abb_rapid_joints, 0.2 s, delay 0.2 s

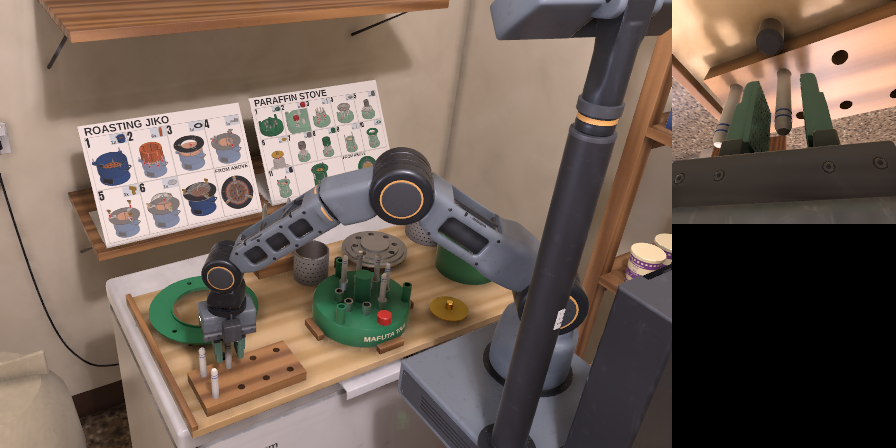R joints -54 50 79 0 50 64, 382 443 82, 0 1 -100, -18 -98 -1, 28. Torso joints 566. Base. Camera -493 789 925, 72 -47 -52, -52 -85 5
MoveAbsJ [-53.9,49.9,79.3,0.3,50.4,64.1], vmax, fine, tool0;
g_MoveTo 28.3;
Set_torso [566.5];
Set_base [0.0,0.0,0.0];

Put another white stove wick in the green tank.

MoveAbsJ [-53.9,49.9,79.2,0.3,50.4,64.1], vmax, fine, tool0;
g_MoveTo 8.3;
